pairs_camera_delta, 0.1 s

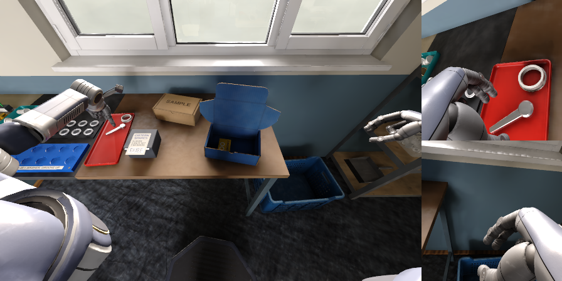R 519 -22 485, -44 37 82, 34 -77 53, 29, tips 14 25 124, 24 69 126, 6 69 125, -10 40 66, -22 39 59. L -478 -98 724, 0 64 77, 68 57 -47, 55, tips 15 -12 124, 24 -82 126, 6 -81 126, -10 -40 66, -21 -39 60. Base. Head 10 50. Camera 575, 0 -64 -77

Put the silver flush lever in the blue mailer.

R: position x=+0 y=+0 z=+0 grip=-1 thumb thumb_x=+0 thumb_y=+0 thumb_z=+0 index index_x=+0 index_y=+0 index_z=+0 middle middle_x=+0 middle_y=+0 middle_z=+0 ring ring_x=+0 ring_y=+0 ring_z=+0 little little_x=+0 little_y=+0 little_z=+0 | L: position x=-1 y=+6 z=+9 rotation rx=-0.1 ry=-1.0 rz=-1.1 grip=-7 thumb thumb_x=+0 thumb_y=-4 thumb_z=+0 index index_x=+0 index_y=+5 index_z=+0 middle middle_x=+0 middle_y=+6 middle_z=+0 ring ring_x=-1 ring_y=+0 ring_z=+0 little little_x=+0 little_y=-1 little_z=+0 | base forward=+0 left=+0 turn_left=+0.0 | head pan=-0.1 tilt=+0.0
